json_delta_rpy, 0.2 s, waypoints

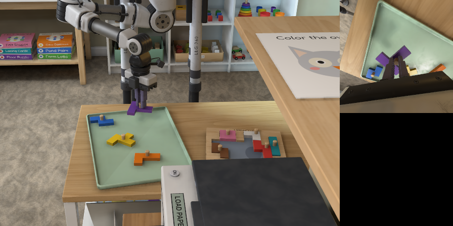R 605 -46 96, 1 0 -100, 61 79 0, 12. Base. Camera 2071 99 903, -87 -2 -50, -3 100 1

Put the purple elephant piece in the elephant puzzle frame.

{"arm": {"position": {"x": 11.6, "y": 36.8, "z": 0.0}, "rotation": {"roll": 0.6, "pitch": 0.0, "yaw": -18.5}, "grip": 0.00}, "base": {"forward": -0.2, "left": 0.1, "turn_left": 0.0}}
